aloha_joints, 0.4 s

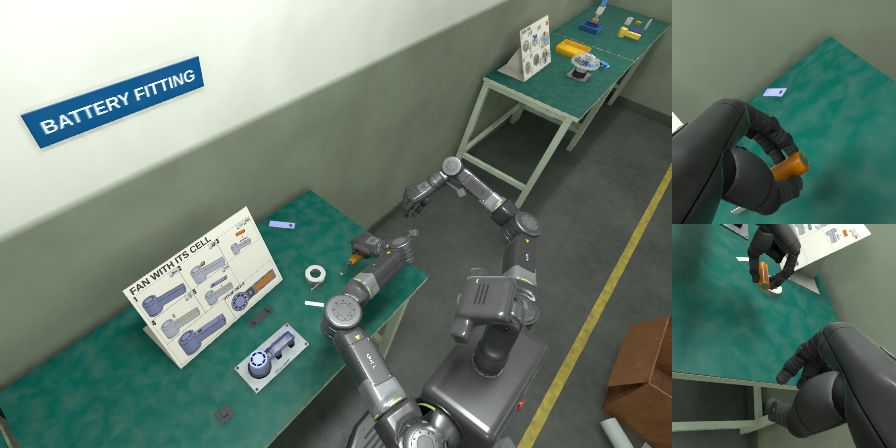R joints 96 71 -74 69 125 -83 -65, 517 -434 146, 6 13 -99, 41 90 14, 8, tips 15 30 124, 15 62 125, 6 44 75, -10 40 66, -21 39 60. L joints 102 -14 -94 75 43 -87 93, 544 -195 105, 25 -1 -97, -97 -1 -25, 16, tips 15 -30 124, 24 -60 126, 6 -61 125, -10 -42 56, -22 -41 52. Torso joints 194. Base. Camera 94 526 1177, 42 -52 -74, -72 -69 8
[1.779, -0.240, -1.632, 1.314, 0.743, -1.515, 1.615, 0.17, 0.015, -0.030, 0.124, 0.024, -0.060, 0.126, 0.006, -0.061, 0.125, -0.010, -0.042, 0.056, -0.022, -0.041, 0.052, 1.673, 1.232, -1.298, 1.211, 2.190, -1.451, -1.141, 0.08, 0.015, 0.030, 0.124, 0.015, 0.062, 0.125, 0.006, 0.044, 0.075, -0.010, 0.040, 0.066, -0.021, 0.039, 0.060, 0.194, 0.000, 0.000, 0.000]

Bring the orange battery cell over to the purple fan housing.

[1.846, -0.007, -1.582, 1.657, 0.788, -1.584, 1.618, 0.01, 0.017, -0.047, 0.119, 0.023, -0.051, 0.122, 0.006, -0.053, 0.122, -0.011, -0.042, 0.056, -0.021, -0.041, 0.051, 1.672, 1.232, -1.299, 1.210, 2.190, -1.451, -1.143, 0.09, 0.015, 0.030, 0.124, 0.015, 0.062, 0.125, 0.007, 0.044, 0.074, -0.009, 0.040, 0.066, -0.021, 0.039, 0.059, 0.194, 0.000, 0.000, 0.000]
